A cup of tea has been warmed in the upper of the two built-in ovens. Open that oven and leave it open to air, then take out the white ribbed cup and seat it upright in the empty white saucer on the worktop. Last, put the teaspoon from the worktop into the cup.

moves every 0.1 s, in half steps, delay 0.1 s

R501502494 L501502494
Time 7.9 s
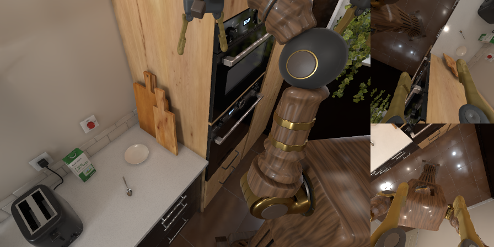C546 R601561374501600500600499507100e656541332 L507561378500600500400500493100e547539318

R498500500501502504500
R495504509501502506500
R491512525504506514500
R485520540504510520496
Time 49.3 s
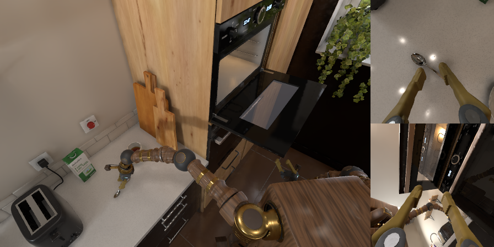C546 R625740405449421533440560552044e693721365 L401744379462591484460500592032e491671361

L505502489503466506500
L504500487503474506500
hold
hold
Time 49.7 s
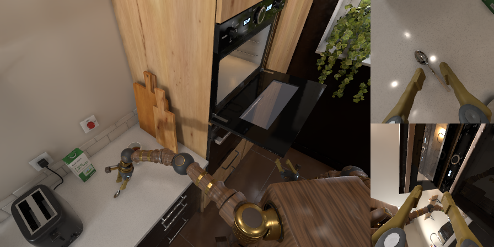C546 R625740405449421533440560552044e693721366 L401745378463590477442497581035e489676360

L507498493500498500500
hold
hold
hold
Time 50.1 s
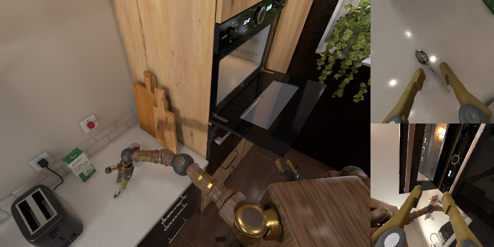C546 R625740405449421533440560552044e693721365 L401745378463590476439497579035e489677360

hold
L507498491502500500497
L505502491
L505506489504498501500
L503510490
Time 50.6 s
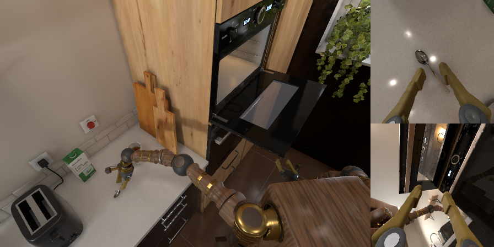C546 R625740405449421533440560552044e693721365 L401745378463590476439497579032e489677359

L504510487504498501500
L503510490
L505510489502498500497
L507512491
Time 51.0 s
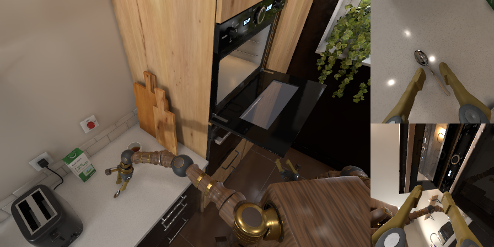C546 R625740405449421533440560552044e693721365 L400747377463590477438495578032e489678359

L507512491
L509510493
L509508491
L509508491
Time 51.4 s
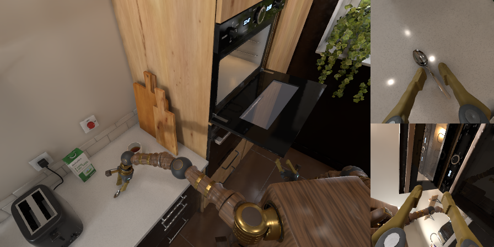C546 R625740405449421533440560552044e693721365 L400750377463590477438495578029e487680358

L509508491
L509508491
L509508491
R499496496 L509496491
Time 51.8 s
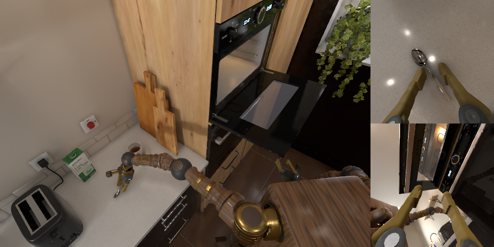C546 R625740405449421533440560552044e693721365 L400752377463590477438495578029e487681357

hold
hold
hold
hold
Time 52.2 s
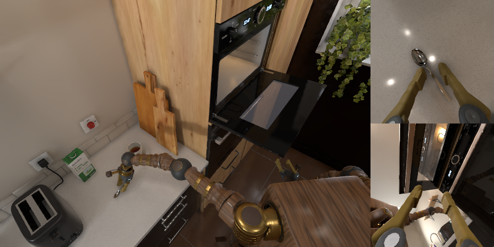C546 R625739405449421533440560552044e693721366 L400752377463590477438495578029e487681357

hold
L509496491502500500472
L509498491
hold
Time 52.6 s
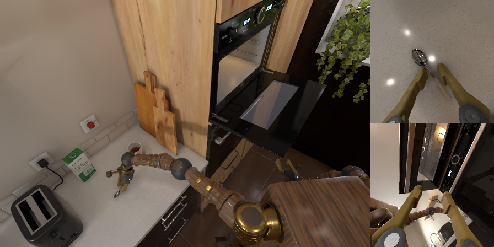C546 R625739405449421533440560552044e693721366 L400752377464590477438495578015e487681357

hold
L507490493
L507480491
L507464491
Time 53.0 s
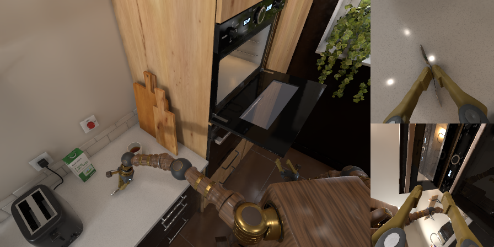C546 R625739405449421533440560552044e693721366 L400752377464590477438495578002e487681357

L509452491
L509438493
L507432493
L507438493
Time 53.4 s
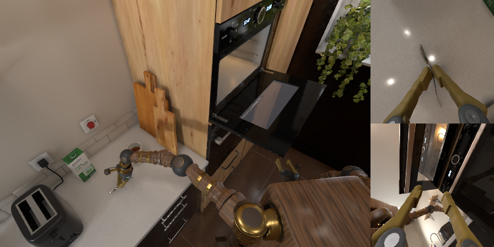C546 R625739405449421533440560552044e693721366 L400744377464590477438494578002e488677359

L505450491
L507468493
hold
hold
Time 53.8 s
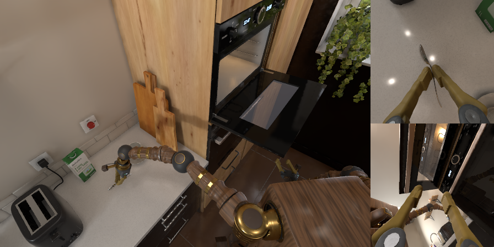C546 R625739405449421533440560552044e693721366 L400737377464590477438495578002e489671360

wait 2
L508494497504498499500
L508490501508494499500
L509482509518488496500
L512476517524482495500
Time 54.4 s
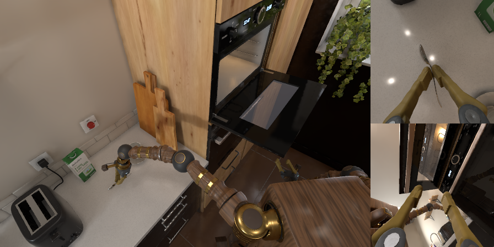C546 R625739405449421533440560552044e693721366 L400736378464591478437494577002e490671360

L513470523531478492500
L513466527535474492500
L514464529537472489500
L516462528537472489500
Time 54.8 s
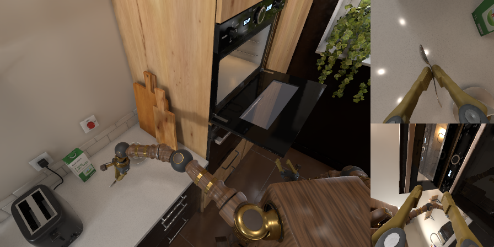C546 R625739405449421533440560552044e693721366 L401732382469594488428485568002e488667358

L516462530539472489500
L516462530539472491500
L514462530539472491500
L512462531537472491500
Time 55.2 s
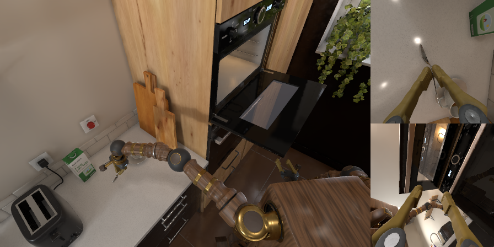C546 R625739405449421533440560552044e693721366 L402726388475597504417477551002e486661356

L512462531537472489500
L512462531537470489500
L512464531539470489500
L512466535539470491500
